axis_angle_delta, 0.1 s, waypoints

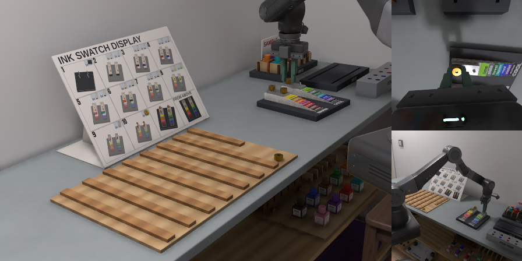R 712 -134 64, 0 0 -100, -89 -46 0, 21. Base. Camera -626 911 566, 82 -43 -37, -48 -88 -4

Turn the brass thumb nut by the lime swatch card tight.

position: -0.1 0.0 0.0; rotation: 0.00 0.00 -1.00 48.3; gripper: 0.0
base: 0.0 -0.1 0.0
